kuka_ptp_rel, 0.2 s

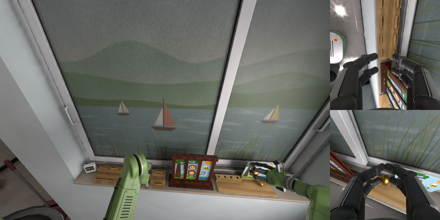R joints 34 3 60 41 82 -93 53, 665 -348 1115, 73 47 -50, 54 -84 0, 0, tips 19 -6 146, 18 6 147, -18 18 146, -18 -17 146. L joints 2 -52 89 89 132 125 -36, 451 228 1110, 41 9 -91, 89 19 42, 31, tips 19 24 147, 18 -24 147, -18 -24 146, -18 24 147. Torso joints 824. Base. Camera 121 25 1701, 86 25 -45, 28 -96 0

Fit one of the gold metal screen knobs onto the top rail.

R: PTP_REL {A1 -2.03, A2 1.12, A3 3.35, A4 -1.21, A5 4.93, A6 -8.05, A7 3.15}
L: GRIP(32.0)
